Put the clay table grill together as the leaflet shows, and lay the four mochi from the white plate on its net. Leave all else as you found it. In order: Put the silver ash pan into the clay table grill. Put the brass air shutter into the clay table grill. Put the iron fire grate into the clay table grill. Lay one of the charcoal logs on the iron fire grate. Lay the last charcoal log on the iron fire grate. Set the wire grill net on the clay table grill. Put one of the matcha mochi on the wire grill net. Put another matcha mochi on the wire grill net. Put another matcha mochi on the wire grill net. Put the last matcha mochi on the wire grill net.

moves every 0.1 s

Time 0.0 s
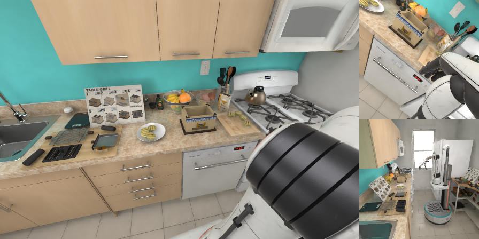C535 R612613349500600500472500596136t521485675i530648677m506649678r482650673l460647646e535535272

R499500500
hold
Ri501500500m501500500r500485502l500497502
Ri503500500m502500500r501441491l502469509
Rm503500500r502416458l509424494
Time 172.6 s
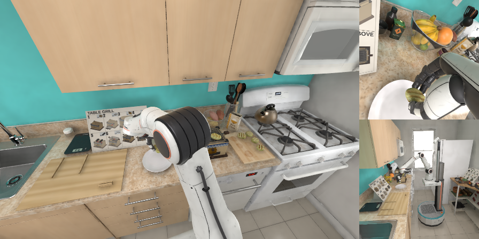C535 R464659403500600500565501576028t522540677i533589678m509589678r486558589l469557580e502546303

R532460509500497500500
R533461510500497500500
R535463510500498499500
R539467511500498499500
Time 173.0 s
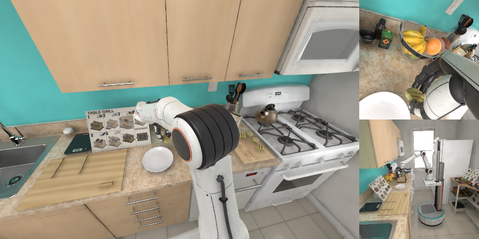C535 R476644407499600500562501579027t522540677i533589678m509589678r486558589l469557580e511541296

R543472512500497500500
R546478513500497500500
R548483514500497500500
R548490514501497499500
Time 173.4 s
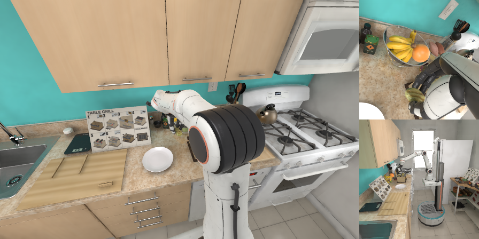C535 R497632414499600499557502582027t522540677i533589678m509589678r486558589l469557580e519539293

R549495514501497499500
R550498514501498500500
R550498515501498500500
R550499514501497499500
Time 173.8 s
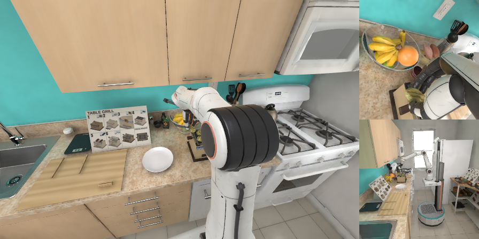C535 R518631420499600499554502584027t521541677i533589678m509589678r486558589l469557580e523539293

R550500514501497499500
R550500514501498500500
R550499514501498500500
R550499514501498499500
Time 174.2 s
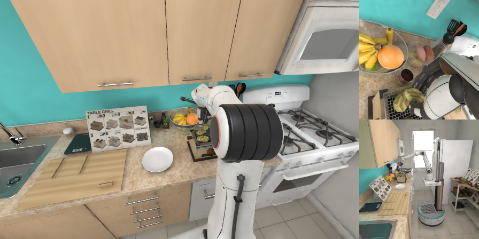C535 R540631427499600499550502587026t521541677i533589678m509589678r486558589l469557580e528540297

R548501514501497499500
R536511510501497500500
R524522506
R511528502
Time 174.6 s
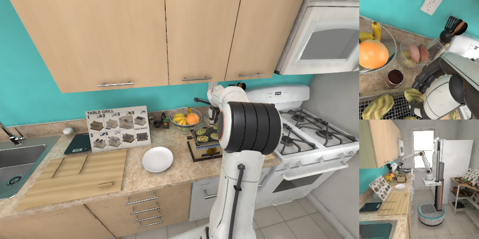C535 R556636432499600499546502589026t521541677i533589678m509588678r486558589l469557580e533542303

R502528499501500499500
R498522498
R498515498
R499507498
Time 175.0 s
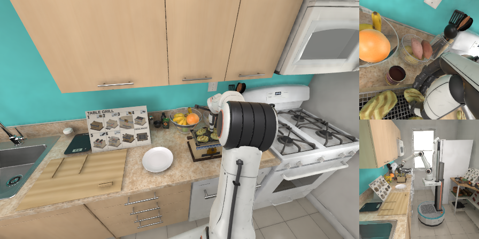C535 R557646432500600499546501589026t521541677i533589678m508588678r486558589l469557580e533544306

hold
R500499499
hold
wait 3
R499499499
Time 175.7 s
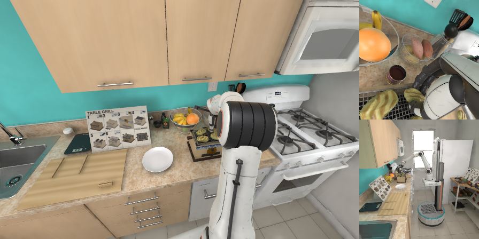C535 R557647432500600499546501589026t521541677i533589678m508588678r486558589l469557580e533544307

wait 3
Rt500501500i500501500m501500500l501500500
R500500498t500496500i500506500m500506500r500499502l501499502
Rt500491500i500512500m500513500r500500503l500500502
R500499499t500489500i500513500m500513500r500499504l500500503
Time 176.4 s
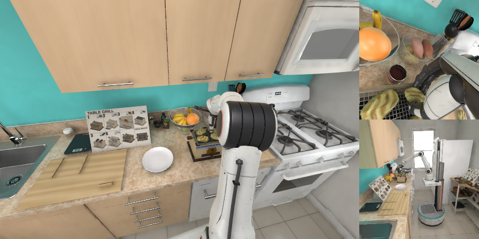C535 R557647432500600499546501589035t521538677i533594678m509594678r486557590l470556582e533544307

Rm500509500l500500503
Rr500500502
hold
hold
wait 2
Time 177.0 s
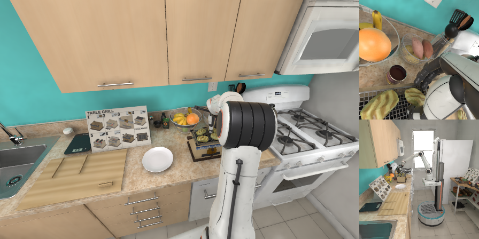C535 R557647432500600499546501589052t521530677i533603678m509603678r486557593l470556585e533544307

R500486498
R500473497t500498500i500503500m500503500
R502465490t500492500i500508500m500508500
R504467481t500491500i500508500m500509500
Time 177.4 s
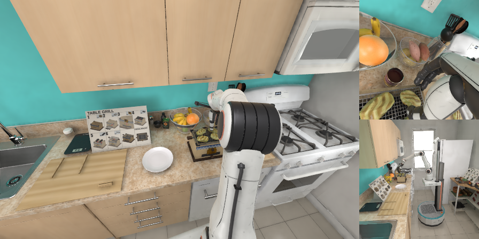C535 R557638431500600500546500589058t521527677i533606678m509606678r486557593l470556585e533542302

R506467471
R506469465
R505476469
R504484478
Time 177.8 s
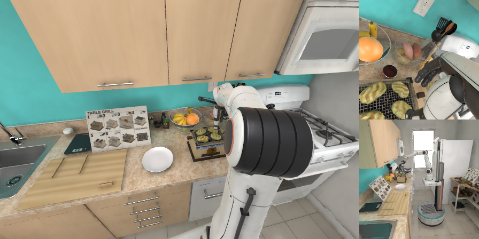C535 R560625418500600501546499589070t521521677i533611678m509612678r486557593l470556585e531537288

R502492489
hold
hold
hold
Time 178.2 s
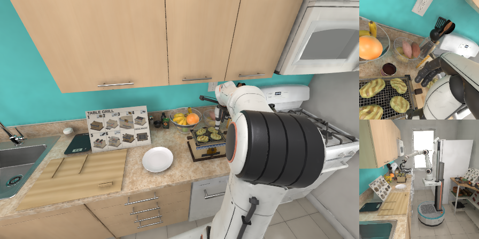C535 R560623415500600500546500589070t521521677i533611678m509613678r486557593l470556585e531537285

R500499499
hold
hold
hold
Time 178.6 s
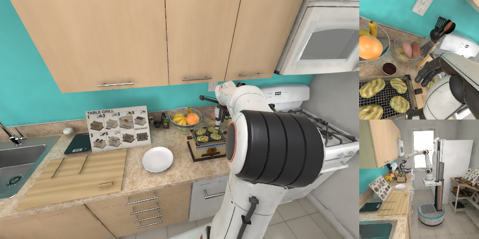C535 R560623415500600499546501589070t521521677i533611678m509613678r486557593l470556585e531537285

hold
hold
hold
hold
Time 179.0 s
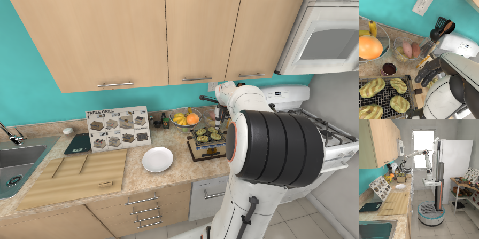C535 R560623415500600499546501589070t521521677i533611678m509613678r486557593l470556585e531537285

done
